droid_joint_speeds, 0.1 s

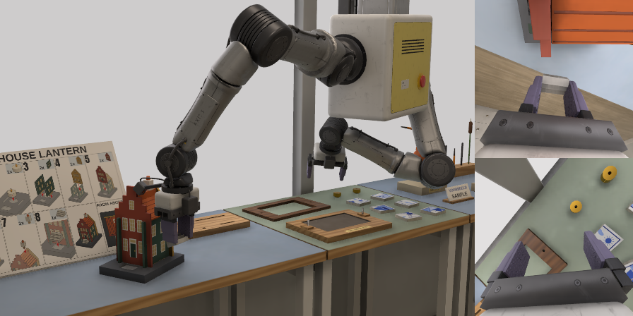R joints -27 -6 -32 138 -47 -101 66, 239 -132 98, 33 -34 -88, -81 -57 -8, 94. L joints 31 107 -88 100 105 -32 -19, 179 668 110, 3 -3 -100, -5 -100 2, 39. Torso joints 382. Base. Camera -812 1818 582, 57 -80 -19, -81 -58 0

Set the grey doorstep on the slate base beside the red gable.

[0.00, 0.00, 0.00, 0.00, 0.00, 0.00, 0.00, 0.00, 0.40, -0.20, -0.15, -0.67, 0.71, -0.57, -1.92, 1.00, 0.000, 0.000, 0.000, 0.00]
